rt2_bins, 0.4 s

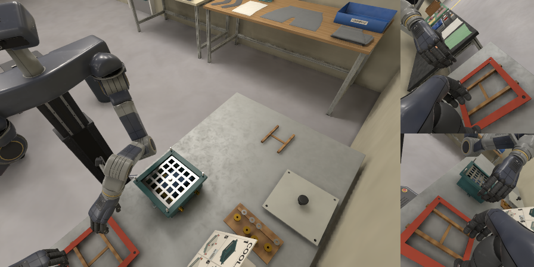R 412 -330 183, 0 0 -100, 0 100 0, 46, tips 15 16 124, 21 78 125, 4 77 125, -13 79 121, -28 80 109. L 412 -120 181, 0 0 -100, 0 100 0, 47, tips 15 -15 124, 21 -77 125, 4 -78 125, -13 -78 122, -28 -80 109. Base. Camera 848 -62 916, -47 45 -76, 74 68 -5

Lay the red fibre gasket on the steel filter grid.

0 128 129 128 128 128 128 132 128 128 128 128 128 128 128 128 128 128 128 128 128 128 128 128 129 128 128 128 128 129 128 128 128 128 128 128 128 128 128 128 128 128 128 128 128 128 118 128
